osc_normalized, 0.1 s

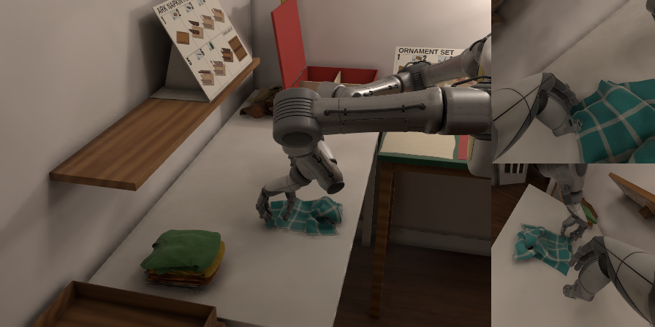R 581 -125 95, 2 5 -100, 37 93 5, 41, tips 14 22 134, 25 80 135, 7 79 135, -11 79 132. L 612 76 31, 3 1 -100, -99 -14 -3, 30, tips 15 -27 134, 25 -74 135, 6 -74 135, -11 -74 131. Base. Camera 125 1362 888, 37 -82 -45, -92 -39 -4

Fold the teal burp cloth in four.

[0.000, 0.000, 0.000, 0.000, 0.000, 0.000, 0.22, 0.000, 0.000, 0.000, 0.000, 0.000, 0.000, 0.000, 0.000, 0.000, 0.000, 0.000, 0.000, 0.002, -0.004, -0.027, 0.000, 0.000, 0.000, 0.41, 0.000, 0.000, 0.000, 0.000, 0.000, 0.000, 0.000, 0.000, 0.000, 0.000, 0.000, 0.000, 0.000, 0.000, 0.000]
